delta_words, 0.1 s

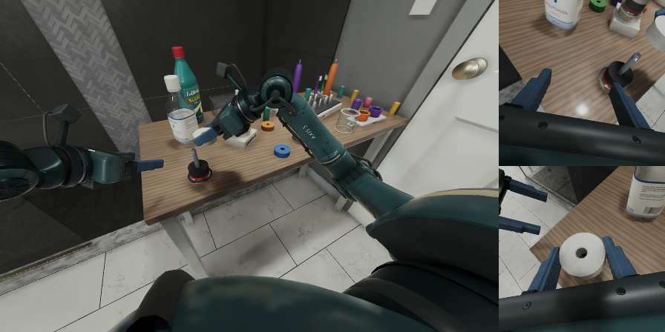R -115 223 371, -80 58 14, 18 1 98, 56. L -258 259 310, 28 57 78, 94 -1 -33, 80. Base. Head -23 42. Camera 372, 0 67 74, 100 0 0

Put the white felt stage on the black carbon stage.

R left 25 down 2 near 9 tipaway 0 close 10 L right 0 B500500500
